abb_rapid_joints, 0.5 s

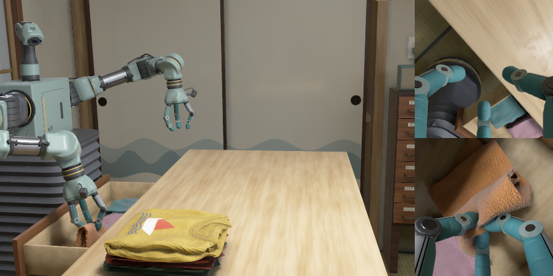R joints 86 82 -100 125 -133 81 20, 401 -406 774, 26 0 -97, -96 -8 -26, 7, tips 0 -16 145, 6 5 142, -10 4 142. L joints 110 43 -98 102 -114 109 13, 508 222 949, 9 -1 -100, 98 -17 9, 52, tips 0 34 146, 29 -17 147, -29 -17 147. Torso joints 246. Base. Camera 980 -1644 1290, -19 96 -20, 98 19 -3
T_ROB_R: MoveAbsJ [86.0,81.6,-99.8,125.3,-133.4,81.4,20.1], vmax, fine, tool0;
T_ROB_R: g_MoveTo 6.8;
T_ROB_R: Set_thumb [0.0,-15.9,144.8];
T_ROB_R: Set_index [5.9,5.2,142.0];
T_ROB_R: Set_middle [-9.9,3.6,142.4];
T_ROB_L: MoveAbsJ [109.8,43.1,-97.9,101.7,-113.8,108.9,13.3], vmax, fine, tool0;
T_ROB_L: g_MoveTo 51.7;
T_ROB_L: Set_thumb [0.0,33.6,146.4];
T_ROB_L: Set_index [29.3,-17.1,147.0];
T_ROB_L: Set_middle [-29.5,-16.8,146.6];
Set_torso [246.3];
Set_base [0.0,0.0,0.0];

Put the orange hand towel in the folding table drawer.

T_ROB_R: MoveAbsJ [81.0,84.6,-102.0,128.6,-137.3,75.5,25.4], vmax, fine, tool0;
T_ROB_R: g_MoveTo 4.9;
T_ROB_R: Set_thumb [0.0,3.8,133.7];
T_ROB_R: Set_index [-12.1,-6.9,127.9];
T_ROB_R: Set_middle [11.6,-6.6,128.1];
T_ROB_L: g_MoveTo 51.9;
T_ROB_L: Set_thumb [0.0,33.9,146.8];
T_ROB_L: Set_index [29.4,-17.2,147.0];
T_ROB_L: Set_middle [-29.5,-17.4,146.8];
Set_base [-0.2,-0.1,0.0];
